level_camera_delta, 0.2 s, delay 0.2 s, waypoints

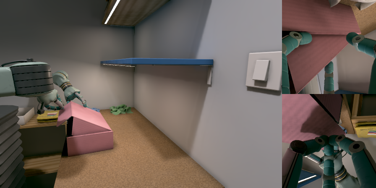R -416 223 882, 19 67 71, -87 -22 44, 0, tips 0 -8 147, 6 3 147, -6 3 147. L -344 266 1009, 62 74 -27, 27 12 95, 65, tips 0 41 147, 35 -21 147, -35 -20 147. Base. Camera 385, 0 17 99, 100 -1 0

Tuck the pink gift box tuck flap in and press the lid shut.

R506510502500500500501t500504498i493496497m507496497 L500503500501500500506t500499500i510497501m501500500 B501500500
